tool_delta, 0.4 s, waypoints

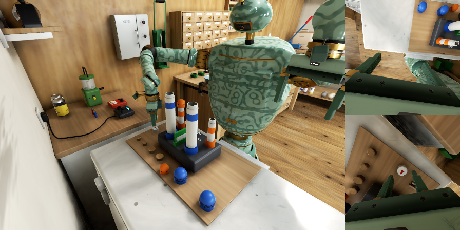R -107 446 739, 0 100 0, 2 0 100, 48. L 329 206 398, -8 100 -5, -54 -1 84, 110. Camera 516, -2 49 87, 100 4 0

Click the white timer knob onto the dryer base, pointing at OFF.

R499499548500500501500 L500500500500500500500
